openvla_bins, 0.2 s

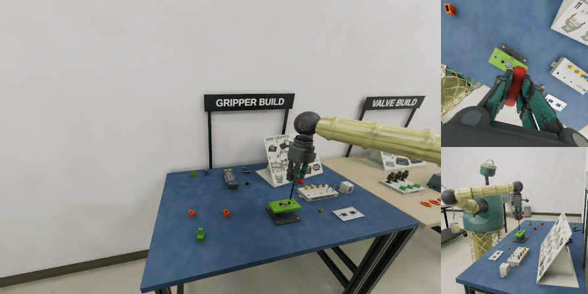R 313 129 615, 1 92 38, 90 -17 41, 19. Base. Camera 560, 0 -92 -39

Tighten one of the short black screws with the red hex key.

127 133 130 128 126 129 0 128 128 128
